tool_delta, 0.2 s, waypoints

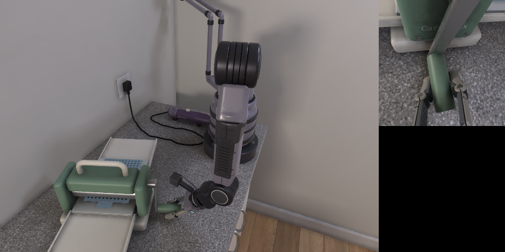R -48 589 487, -65 71 28, 6 -32 94, 22. Camera 617, 0 54 84, 100 0 0

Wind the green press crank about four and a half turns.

R516475482500500500496
